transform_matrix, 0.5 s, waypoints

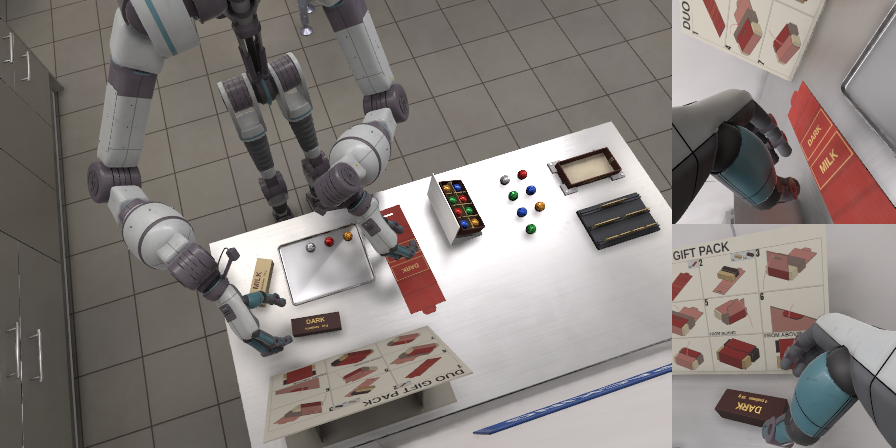R 704 -256 101, 21 62 -76, 95 -31 1, 72, tips 21 12 153, 30 104 155, 6 104 155. L 648 114 83, 7 64 -76, -99 10 0, 30, tips 22 -32 154, 30 -83 154, 6 -83 155. Camera 1008 -185 1218, -38 13 -91, 45 89 -6
right matrix: 0.231 0.951 0.206 0.704 0.725 -0.309 0.616 -0.256 0.649 0.007 -0.761 0.101; gripper: 0.072; thumb: 0.021 0.012 0.153; index: 0.030 0.104 0.155; middle: 0.006 0.104 0.155
left matrix: -0.078 -0.995 0.067 0.648 -0.760 0.103 0.641 0.114 -0.645 -0.001 -0.764 0.083; gripper: 0.030; thumb: 0.022 -0.032 0.154; index: 0.030 -0.083 0.154; middle: 0.006 -0.083 0.155

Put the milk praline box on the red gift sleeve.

right matrix: 0.231 0.951 0.206 0.704 0.725 -0.310 0.615 -0.256 0.649 0.008 -0.761 0.102; thumb: 0.022 0.011 0.153
left matrix: -0.227 -0.956 0.187 0.649 -0.719 0.294 0.630 0.081 -0.657 0.008 -0.753 0.099; gripper: 0.048; thumb: 0.022 -0.023 0.154; index: 0.030 -0.093 0.154; middle: 0.006 -0.094 0.155
